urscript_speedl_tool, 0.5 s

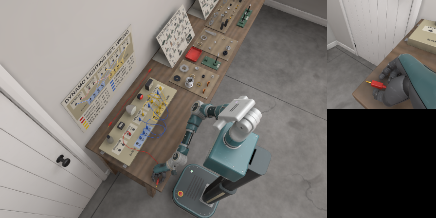R -5 1497 269, -13 81 -57, -98 -1 20, 12, tips 15 28 124, 15 67 125, 7 43 74, -10 40 66, -21 39 60. Base. Camera 1482, 2 89 46, 100 -2 0

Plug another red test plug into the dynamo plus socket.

speedl(in_tool([0.000, 0.000, 0.000, 0.00, 0.00, 0.00]), a=5)
rq_move(251)
set_thumb([-0.001, 0.014, 0.000])
set_index([0.000, -0.013, 0.000])
set_middle([0.000, 0.000, 0.000])
set_ring([0.000, 0.000, 0.000])
set_little([0.000, 0.000, 0.000])
set_base([0.000, 0.000, 0.000])
